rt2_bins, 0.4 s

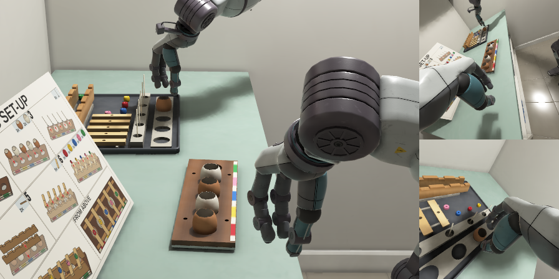R 622 -540 86, 0 -1 -100, 26 -96 1, 52, tips 21 21 154, 34 94 155, 9 94 155. L 638 349 141, 0 0 -100, -15 99 0, 20, tips 21 -38 153, 30 -78 155, 6 -78 154. Base. Camera 923 974 559, -25 -89 -38, -96 26 2

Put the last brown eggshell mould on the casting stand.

0 128 126 125 128 129 127 142 128 128 128 128 128 128 128 128 128 128 128 128 128 128 128 212 128 128 128 128 128 128 128 128 128 128 128 128
